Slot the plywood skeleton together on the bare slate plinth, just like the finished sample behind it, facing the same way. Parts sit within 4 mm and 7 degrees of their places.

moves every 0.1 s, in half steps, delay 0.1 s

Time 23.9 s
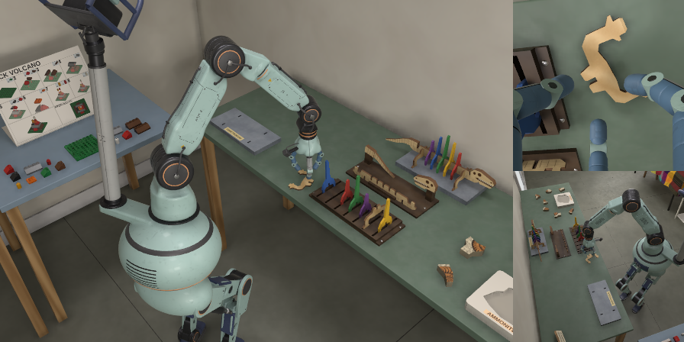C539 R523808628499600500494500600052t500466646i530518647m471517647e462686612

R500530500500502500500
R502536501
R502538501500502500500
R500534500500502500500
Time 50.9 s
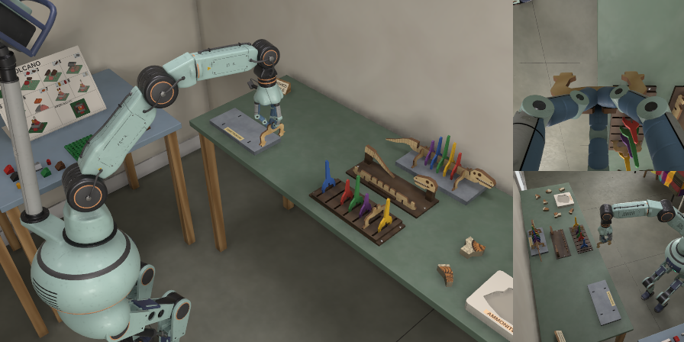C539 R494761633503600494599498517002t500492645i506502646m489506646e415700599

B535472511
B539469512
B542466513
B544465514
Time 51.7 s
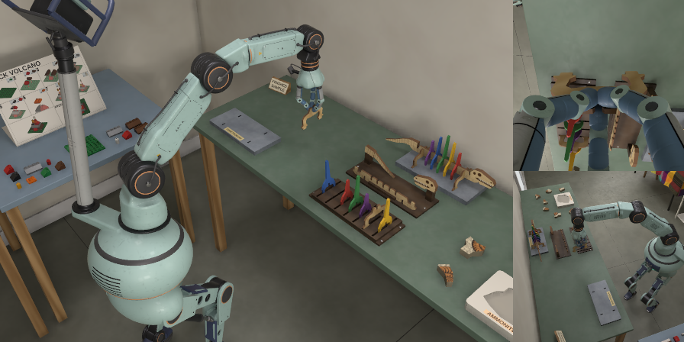C539 R531761657503600494597498524002t500492645i507502646m489506647e454701617

B543466513
B540469512
B536471512
B532474511
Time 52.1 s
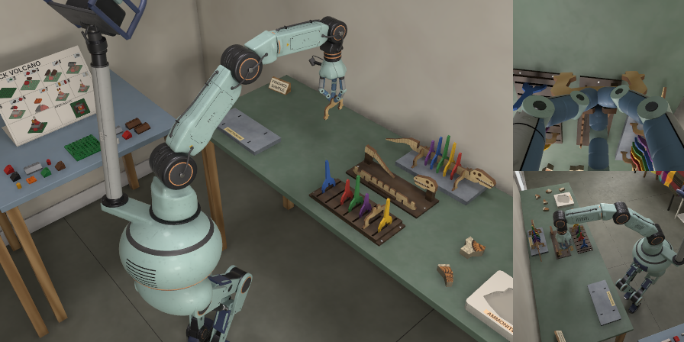C539 R551761671503600494596499528002t500492645i507502646m489506647e475701628

B526478509
B522482507
B516487505
B510492503
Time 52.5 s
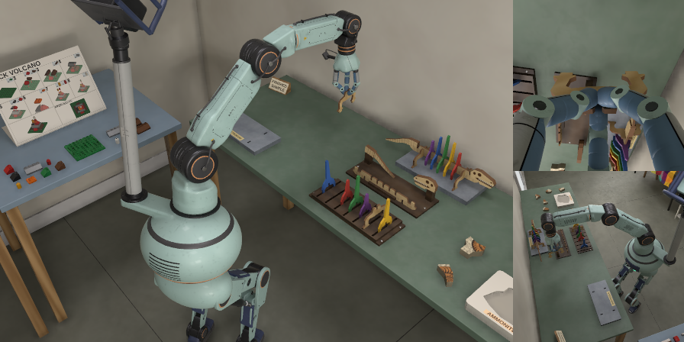C539 R563761681503600494595498531002t500492645i507502646m489506647e488701636

hold
hold
hold
hold
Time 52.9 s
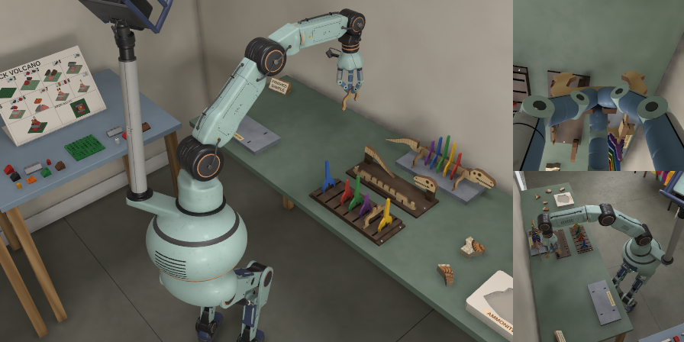C539 R565761683503600494595499531002t500492645i507502646m489506647e491701637

hold
hold
hold
R483506506t501508496m511491493
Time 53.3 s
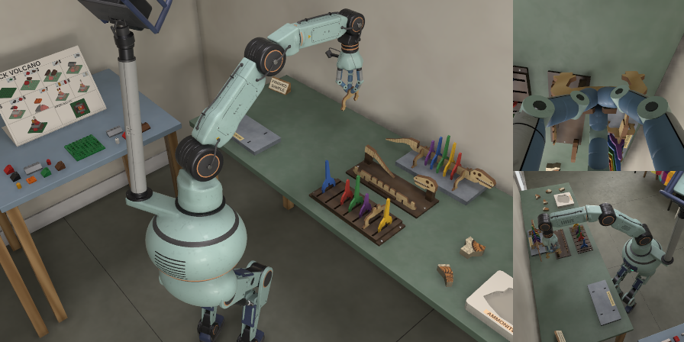C539 R565761683504600494595498531002t500492645i507502646m489506647e491701637

R463512514500502500500
R442516523
R427520530500502500500
R414526536500504500500
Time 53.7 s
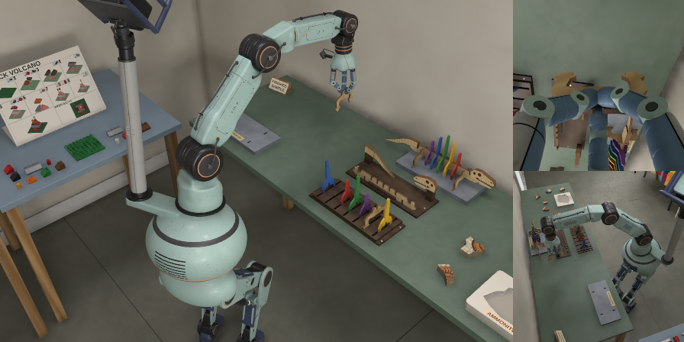C539 R558763686504600494595498530002t500492645i507502646m489506647e486696637

R407528538500504500500
R404528539500504500500
R402528538502504501500
R402528538502504501500
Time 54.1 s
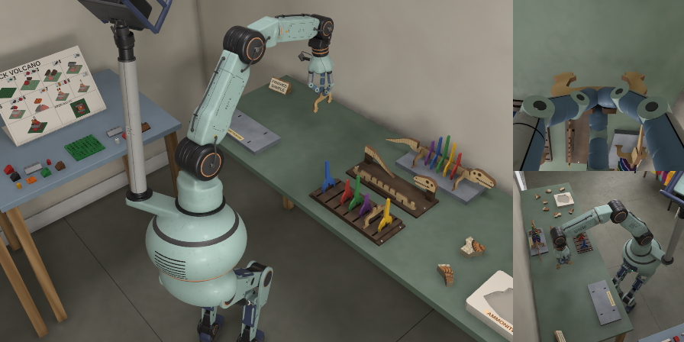C539 R538769694504600494596498527002t500492645i507502646m489506647e475690638

R405528537500504500500
R404530539500504500500
R404530541502504501500
R405528537502504501500
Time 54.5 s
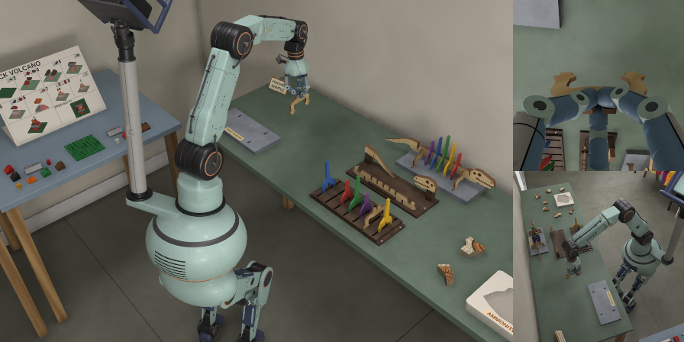C539 R517776702505600494597497525002t500492645i507502646m489506647e466686638

R405528537500504500500
R404528539499504502500
R404530541501504503500
R404530539502504501500
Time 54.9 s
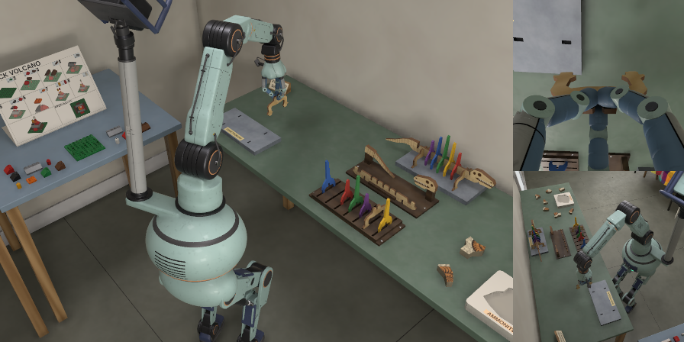C539 R496782710505600494598497521002t500492645i507502646m489506647e459686641

R402530538502504501500
R402528538502504501500
R405528537500504500500
R404530539500504500500
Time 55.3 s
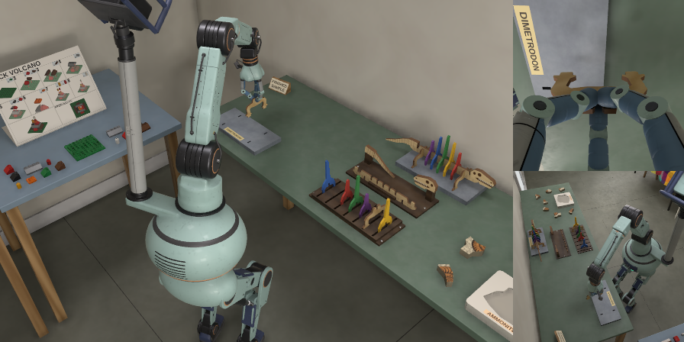C539 R475788718505600494598496518002t500492645i507502646m489506647e453687646

R411528537
R422524532501502503500
R438522524501502503500
R462526516502502501500
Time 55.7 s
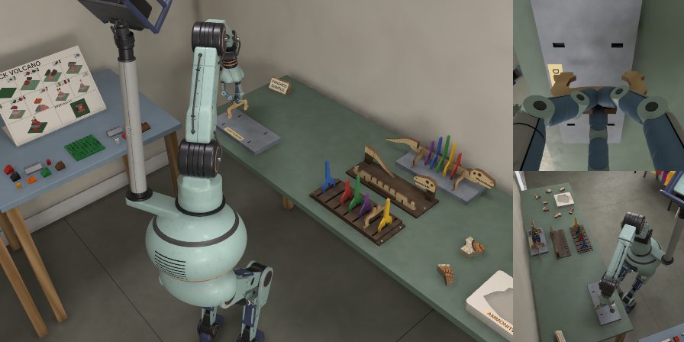C539 R456794726505600494599496516002t500492645i507502646m489506647e447691653

R485528507
R496520500
R500508500
hold
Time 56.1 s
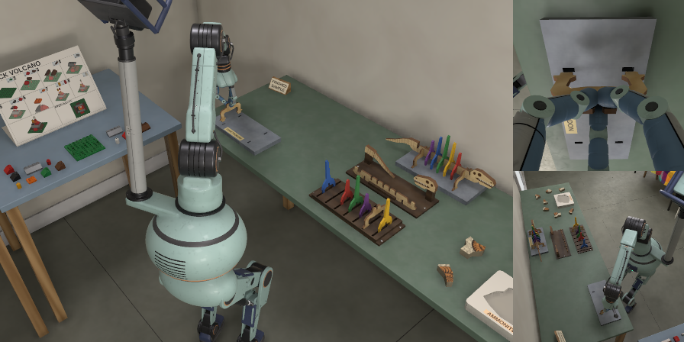C539 R450799728505600494599496515002t500492645i507502646m489506647e445694656

hold
R503506499497502501500
R503514499
R502514501
